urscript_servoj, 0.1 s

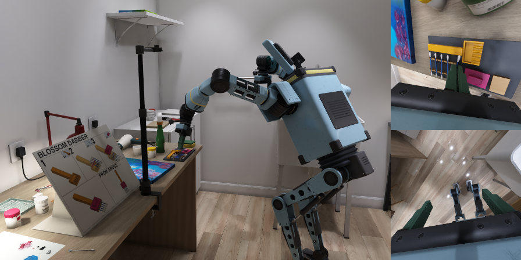R joints 142 4 -71 99 -67 106 -79, 363 43 298, 0 0 -100, 0 -100 0, 110. L joints -9 127 2 89 101 -63 39, 449 619 49, -18 39 -91, 38 -82 -42, 1. Torso joints 309. Base. Camera -957 1633 556, 76 -61 -23, -62 -78 -1
servoj([2.4839, 0.0762, -1.2383, 1.7304, -1.1735, 1.8499, -1.3742]) # right
rq_move(0) # right
servoj([-0.1573, 2.2199, 0.0362, 1.5503, 1.7704, -1.1078, 0.6836]) # left
rq_move(253) # left
set_torso([0.309])
set_base([0.000, 0.000, 0.0000])

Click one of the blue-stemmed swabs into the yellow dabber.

servoj([-0.1018, 2.1986, 0.0325, 1.6275, 1.6327, -1.0190, 0.4669]) # left
rq_move(254) # left
set_base([0.000, 0.000, 0.0001])
